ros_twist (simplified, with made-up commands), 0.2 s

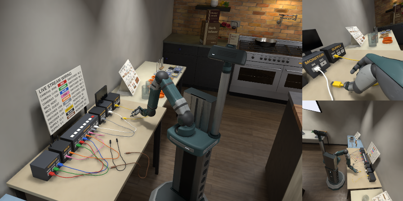R 54 -567 904, 50 -64 -58, -78 -62 1, 17, tips 15 24 124, 15 69 125, 6 43 74. Base. Camera 1269 813 2043, -64 -61 -48, -70 71 3

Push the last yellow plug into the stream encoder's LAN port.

twist: {linear: {x: 0.081, y: -0.090, z: -0.059}, angular: {x: 0.03, y: 0.01, z: 0.19}}
gripper: {position: 0.018}
thumb: {thumb_x: 0.000, thumb_y: 0.000, thumb_z: 0.000}
index: {index_x: 0.000, index_y: 0.000, index_z: 0.000}
middle: {middle_x: 0.000, middle_y: 0.000, middle_z: 0.000}
cmd_vel: {linear: {x: 0.000, y: 0.000}, angular: {z: 0.00}}
